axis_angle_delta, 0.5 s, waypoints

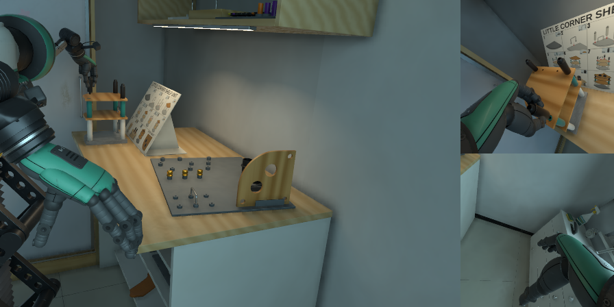R 401 -548 1035, 0 0 -100, 100 0 0, 96, tips 15 -12 123, 21 106 124, 4 106 125, -13 107 122, -28 104 102. L 113 679 1071, 1 5 -100, -28 -96 -5, 15, tips 15 -31 124, 23 -61 125, 6 -61 125, -10 -43 56, -22 -42 51. Base. Camera 520 -1010 1303, 12 95 -29, 99 -10 8

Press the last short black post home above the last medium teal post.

right position: 0.0 0.0 0.0
left position: -0.4 0.2 -1.6; rotation: -0.51 0.86 -0.02 0.4; gripper: 0.0; thumb: 0.2 -1.0 -0.3; index: -0.1 0.5 -0.1; middle: 0.0 0.5 -0.2; ring: 0.0 0.0 0.0; little: 0.0 0.0 0.0
base: 0.0 0.0 0.0
